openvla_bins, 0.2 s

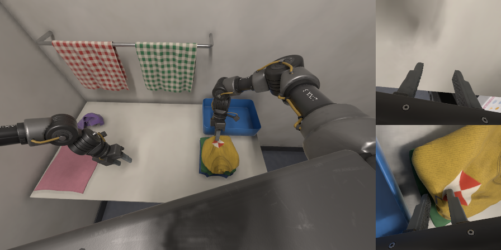R 163 66 786, -2 86 51, -3 51 -86, 28. L -302 173 654, 30 55 78, 94 -28 -17, 51. Base. Head -15 56. Camera 760, 0 -56 -83

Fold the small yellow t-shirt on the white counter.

128 124 128 128 128 128 66 128 128 128 128 128 128 117 128 128 128 128 128
